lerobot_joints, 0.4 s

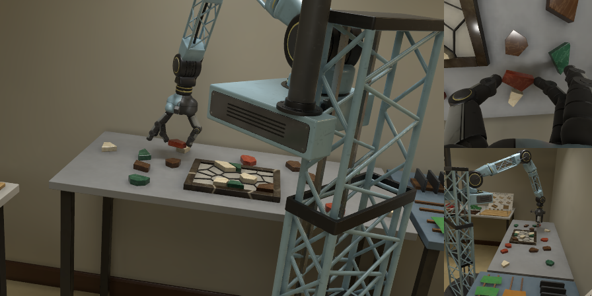R joints 14 61 1 93 3 24 -53, 749 -152 81, 4 2 -100, 80 60 4, 66, tips 0 -46 176, 30 99 175, 0 43 178, -30 97 176. Torso joints 732. Base. Camera -647 968 681, 68 -66 -33, -67 -74 11
{"j1.pos": 13.5, "j2.pos": 61.1, "j3.pos": 0.6, "j4.pos": 93.4, "j5.pos": 3.0, "j6.pos": 23.5, "j7.pos": -53.2, "grip.pos": 43, "thumb_x.pos": 0.0, "thumb_y.pos": -45.7, "thumb_z.pos": 175.9, "index_x.pos": 30.3, "index_y.pos": 98.6, "index_z.pos": 175.1, "middle_x.pos": 0.0, "middle_y.pos": 43.2, "middle_z.pos": 178.0, "ring_x.pos": -30.3, "ring_y.pos": 96.6, "ring_z.pos": 175.5, "t1.pos": 731.8, "forward.pos": 0.0, "left.pos": 0.0, "turn_left.pos": 0.0}

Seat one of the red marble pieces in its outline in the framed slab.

{"j1.pos": 15.8, "j2.pos": 56.1, "j3.pos": 0.8, "j4.pos": 111.4, "j5.pos": 3.6, "j6.pos": 10.9, "j7.pos": -51.7, "grip.pos": 33, "thumb_x.pos": 0.0, "thumb_y.pos": -37.0, "thumb_z.pos": 174.8, "index_x.pos": 30.3, "index_y.pos": 98.1, "index_z.pos": 175.3, "middle_x.pos": 0.0, "middle_y.pos": 30.5, "middle_z.pos": 176.0, "ring_x.pos": -30.3, "ring_y.pos": 94.5, "ring_z.pos": 176.7, "t1.pos": 731.9, "forward.pos": 0.1, "left.pos": 0.0, "turn_left.pos": 0.0}
